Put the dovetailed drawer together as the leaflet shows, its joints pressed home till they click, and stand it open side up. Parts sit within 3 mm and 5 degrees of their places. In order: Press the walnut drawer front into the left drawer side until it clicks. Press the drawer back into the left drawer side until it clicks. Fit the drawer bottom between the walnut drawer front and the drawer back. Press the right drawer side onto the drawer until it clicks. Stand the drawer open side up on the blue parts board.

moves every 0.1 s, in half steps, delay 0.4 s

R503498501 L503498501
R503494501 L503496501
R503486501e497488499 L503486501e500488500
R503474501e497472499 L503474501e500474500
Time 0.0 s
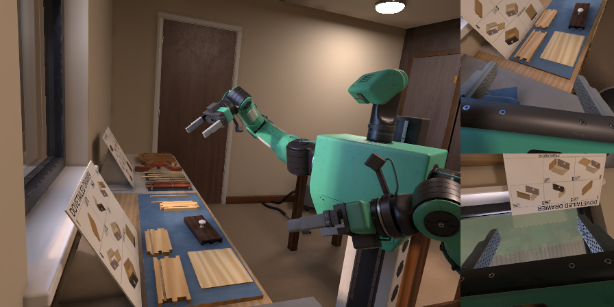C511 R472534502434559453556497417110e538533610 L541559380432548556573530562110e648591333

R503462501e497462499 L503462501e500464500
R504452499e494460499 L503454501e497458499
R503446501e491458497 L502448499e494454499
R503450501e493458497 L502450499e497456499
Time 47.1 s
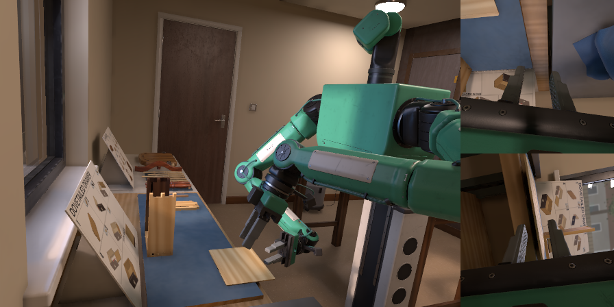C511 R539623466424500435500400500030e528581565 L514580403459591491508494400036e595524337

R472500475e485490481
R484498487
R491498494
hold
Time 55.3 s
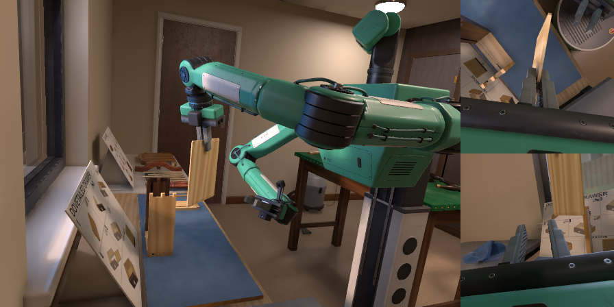C511 R522578470433463436431500572030e521568583 L480535459512595528592500462005e541503384

L414484537502448503500
L418496535504450502500
L430508529504458502500
L453522519504472502500
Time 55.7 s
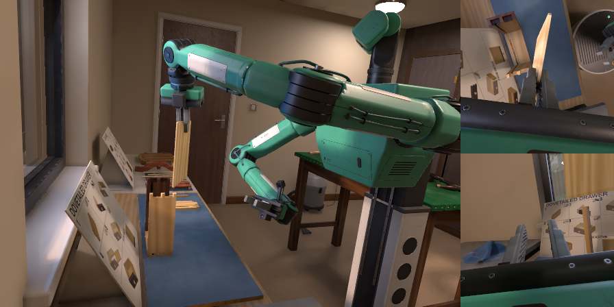C511 R522578470433463436431500572030e521568583 L462527467501595531600500498005e536495399

L477526508502484503500
L493522500
L502512496
L504504499
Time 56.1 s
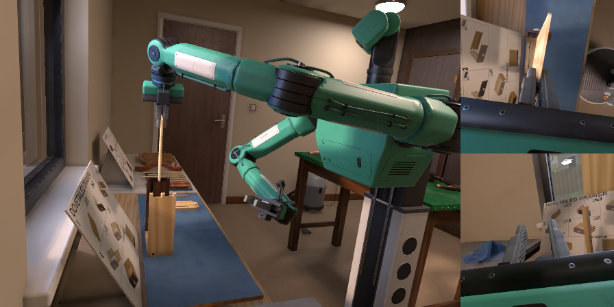C511 R521578470433463436431501572030e521568583 L447527473492594532596499526005e533494413

hold
L504498499
hold
hold
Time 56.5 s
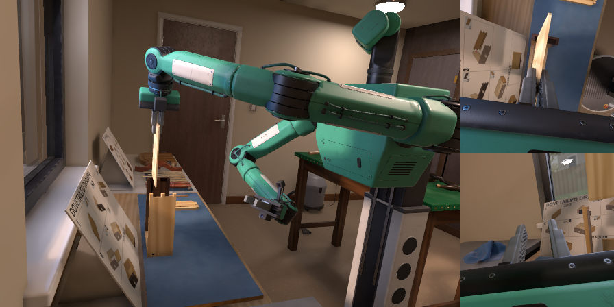C511 R522578470433463436431500572030e521568583 L445532474489594532595500531005e532496415

hold
R503498498 L505496497
hold
hold
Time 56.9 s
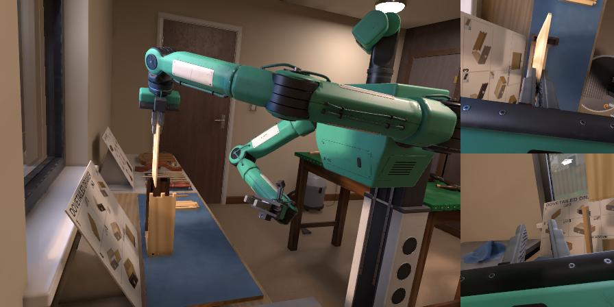C511 R522578470433463436431500572030e521568583 L445532474489594532595500531005e532496415

hold
L505502497502500499500
L504508495
L503514491502498499500
L503518491
L504518492
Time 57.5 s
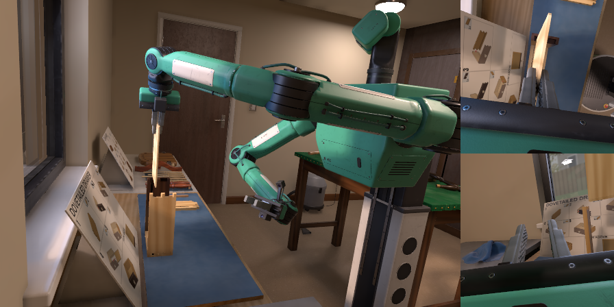C511 R522578470433463436431500572030e521568583 L445532474489594532595500531005e532496415

L504516495
L505518497
L504520499
L504516499
